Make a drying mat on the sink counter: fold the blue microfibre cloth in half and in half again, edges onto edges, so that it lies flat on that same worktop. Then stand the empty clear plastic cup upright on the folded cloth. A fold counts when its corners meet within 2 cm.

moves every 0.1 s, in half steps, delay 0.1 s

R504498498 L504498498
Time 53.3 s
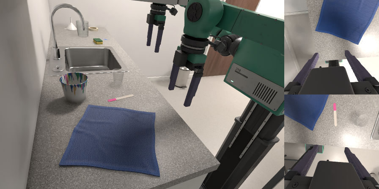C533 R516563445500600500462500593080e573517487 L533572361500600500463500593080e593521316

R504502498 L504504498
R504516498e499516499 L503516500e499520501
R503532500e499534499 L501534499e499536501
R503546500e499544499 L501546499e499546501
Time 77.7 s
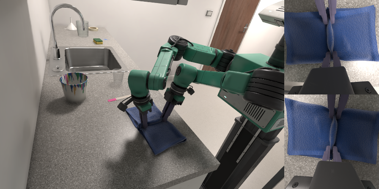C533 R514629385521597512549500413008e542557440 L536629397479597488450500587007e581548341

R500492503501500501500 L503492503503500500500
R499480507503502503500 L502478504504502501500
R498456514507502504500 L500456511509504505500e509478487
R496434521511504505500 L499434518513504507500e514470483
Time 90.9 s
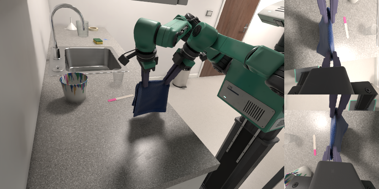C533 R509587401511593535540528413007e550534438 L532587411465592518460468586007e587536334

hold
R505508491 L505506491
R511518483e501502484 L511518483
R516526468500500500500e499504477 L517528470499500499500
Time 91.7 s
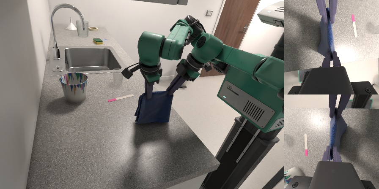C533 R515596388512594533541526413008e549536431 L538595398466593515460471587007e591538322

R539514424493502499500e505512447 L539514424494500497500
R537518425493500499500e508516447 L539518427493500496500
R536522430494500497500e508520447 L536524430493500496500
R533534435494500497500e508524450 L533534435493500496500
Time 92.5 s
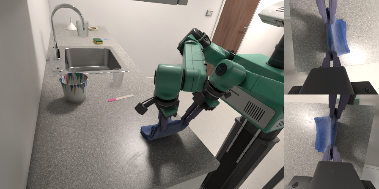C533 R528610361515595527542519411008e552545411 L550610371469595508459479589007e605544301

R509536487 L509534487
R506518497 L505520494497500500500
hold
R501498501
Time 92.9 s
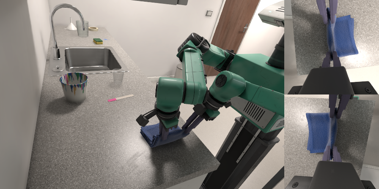C533 R529615359515596526542518411008e552547411 L551615368470595507459480589007e606546300

hold
R503500500 L501500501
R505514491 L507514493499500499500
R512528481499500499500 L512528481
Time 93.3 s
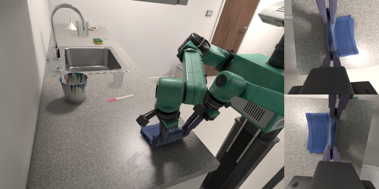C533 R529616358515596526542517411008e552548410 L552616368470595507459481589007e606547300

R516536471 L516536471497500497500
R517534467496502499500 L517536467
R515528473 L516528471497500500500
R512522481497500500522 L512520481497500500523
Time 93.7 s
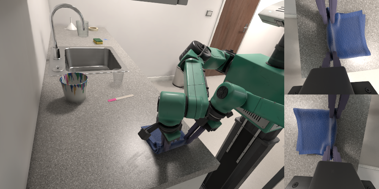C533 R532624351516596524541516410008e554554404 L555623361471595506458482589007e610551296

R508512491e511508480 L508512491
R504502496 L506504497
R503496497 L503496503500502500500e502548489
R504494498 L503494500e505590483
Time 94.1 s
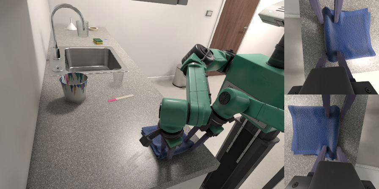C533 R533625349516596524542515410030e556555401 L556625360471596506459482590030e611555294

R503486500 L501488496e501594490
R501476501 L501476496499498501500e500572500
R502464504 L501464499e499550504
R502456507500502500500 L501456501e495522506
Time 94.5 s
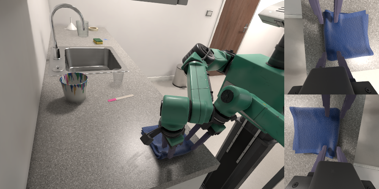C533 R533621349516596524542515410030e556552402 L556620359471595505459482589030e612571293

R500460508499508501500 L503450503499502499500
R496468510496518502500 L504444498498506496500
R491472516492534500500 L507438487497512492500
R487474523489548500500 L512436478495518487500
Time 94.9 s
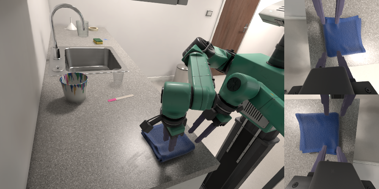C533 R532613350518597519529513405030e554548406 L557609357474596506462484591030e611568293

R482476527489556498500 L519438468494520486500
R481478529489560495494e481476559 L527444460494520486500
R480482530490562493500 L531454450494520486500
R480486530491560492500 L534462444494520486500
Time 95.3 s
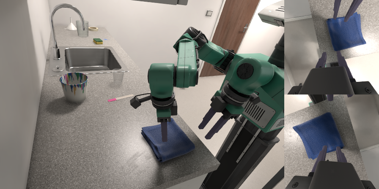C533 R528609356525597501486505401024e549542420 L561597349484599505475491596030e615562291

R478488532491560489500 L535470439494520486500e536482488
R477490533491560486500 L535476439492520485500e542472487
R477492533494558483500 L534482444492520485500
R476492532494558480500 L531486452494518486500
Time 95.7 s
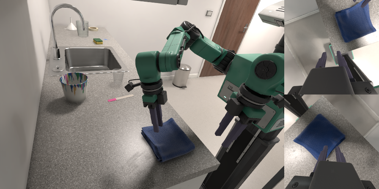C533 R523607362530594483445503417024e546541434 L568592336495600502490497599030e623558288

R476496532495558479500 L522492465495514490500e521492495
R476496532495556476500 L514494480497508494500e516486498
R477496533496554475500e490530551 L508496491498504496500
R476498535496554472500
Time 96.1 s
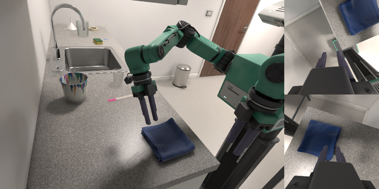C533 R517606369535587466417512446024e545544445 L571591330500600501497499600030e627556288

R476502535496554469500
R474504533498552468500e497534538
R476506532497550465500e495540534
R478510532499548463500e495544531
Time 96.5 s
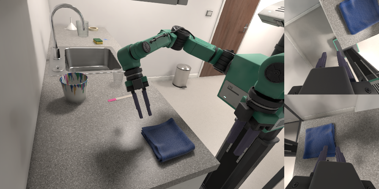C533 R512608376538577449408533481024e545551455 L571591330500600500497500600030e627556288

R478514532499546460500e498542526
R481518529499546458500e498548523
R485522522499542458500e502550518
R489524517500538459500e502546513
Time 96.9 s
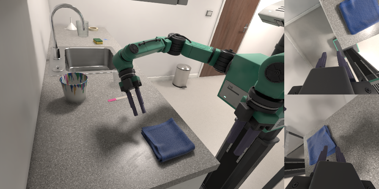C533 R507612382540564435421560510024e545561461 L571591330500600500497500600030e627556288

R495518509499528469500e499534507
R500510503499516480500e500526503
R503506500500508492500
hold
